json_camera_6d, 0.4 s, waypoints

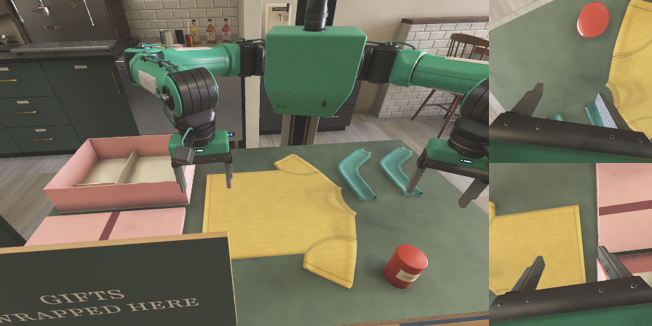R -85 47 516, 2 79 61, -99 9 -8, 89. L 422 68 510, 2 80 61, -89 -26 37, 88. Base. Camera 541, -2 -79 -61
{"right": {"position": [-0.085, 0.047, 0.516], "rotation": [0.120, 0.604, -0.788, -0.993, 0.089, -0.082], "gripper": 0.089}, "left": {"position": [0.422, 0.068, 0.510], "rotation": [-0.446, 0.550, -0.706, -0.895, -0.257, 0.365], "gripper": 0.088}, "base": [0.000, 0.000, 0.000]}

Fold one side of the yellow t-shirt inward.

{"right": {"position": [-0.087, 0.070, 0.523], "rotation": [0.408, 0.552, -0.727, -0.913, 0.266, -0.310], "gripper": 0.079}, "left": {"position": [0.370, 0.082, 0.498], "rotation": [-0.630, 0.485, -0.606, -0.776, -0.373, 0.509], "gripper": 0.076}, "base": [0.000, 0.000, 0.000]}
